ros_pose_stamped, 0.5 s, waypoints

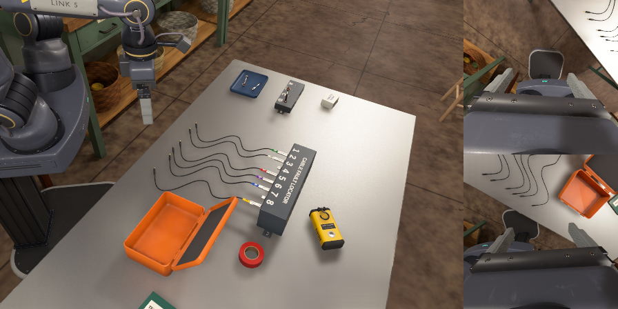R 389 -305 1129, 0 0 -100, 0 -100 0, 110. L 363 102 1153, 0 0 -100, 0 -100 0, 110. Camera 422 -966 1627, 18 68 -71, 98 -19 7
right_pose: {position: {x: 0.3892, y: -0.3048, z: 1.1291}, orientation: {x: -1.000, y: 0.000, z: 0.001, w: 0.000}}
right_gripper: {position: 0.1100}
left_pose: {position: {x: 0.3630, y: 0.1023, z: 1.1534}, orientation: {x: 1.000, y: 0.000, z: -0.001, w: 0.000}}
left_gripper: {position: 0.1100}

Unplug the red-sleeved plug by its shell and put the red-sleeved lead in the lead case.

right_pose: {position: {x: 0.4187, y: -0.2613, z: 1.1291}, orientation: {x: -0.999, y: -0.049, z: 0.001, w: 0.000}}
left_pose: {position: {x: 0.3526, y: 0.1412, z: 1.1534}, orientation: {x: 0.999, y: 0.049, z: -0.001, w: 0.000}}
